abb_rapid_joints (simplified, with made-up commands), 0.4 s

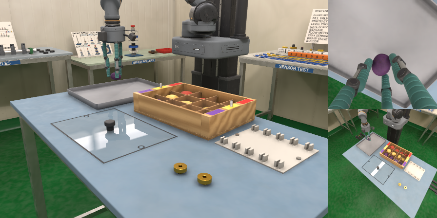R joints -56 88 38 102 -12 47 -30, 471 -73 88, 0 0 -100, 25 97 0, 42. Torso joints 792. Base. Camera 1081 1015 336, -60 -74 -32, -78 63 0
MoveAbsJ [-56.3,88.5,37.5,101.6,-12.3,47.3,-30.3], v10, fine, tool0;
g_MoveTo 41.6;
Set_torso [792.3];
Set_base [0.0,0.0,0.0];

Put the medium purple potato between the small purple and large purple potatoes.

MoveAbsJ [-56.5,83.6,35.2,98.3,-13.8,54.1,-16.8], v150, fine, tool0;
g_MoveTo 32.8;
Set_base [0.0,-0.1,0.0];
